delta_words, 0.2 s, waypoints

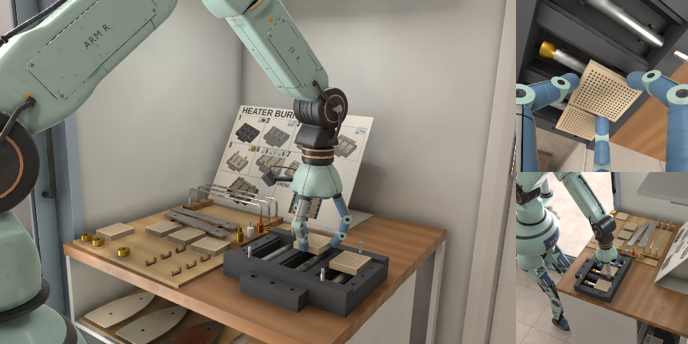R 112 336 855, 0 100 -1, 59 1 81, 59, tips 0 -36 146, 33 19 146, -33 19 146. Base. Camera 405, 0 24 97, 100 -2 0

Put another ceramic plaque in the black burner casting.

R down 9 tipaway 0 close 15t500503499i487498497m513496497 B500500500
